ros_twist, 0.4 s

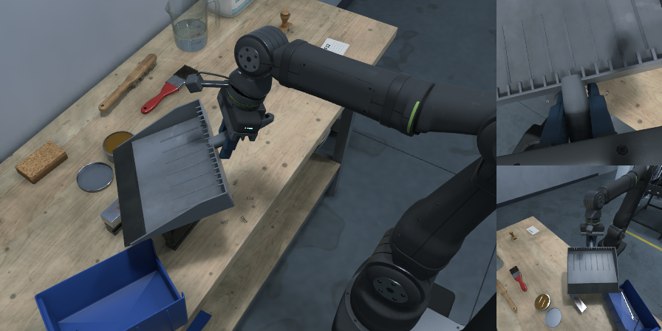R 407 33 1165, 22 23 -95, 73 -68 0, 22. Camera 36 547 1883, 33 -54 -77, -85 -53 0

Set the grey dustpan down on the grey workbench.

twist: {linear: {x: 0.020, y: -0.224, z: -0.081}, angular: {x: 0.20, y: -0.23, z: -0.57}}
gripper: {position: 0.000}
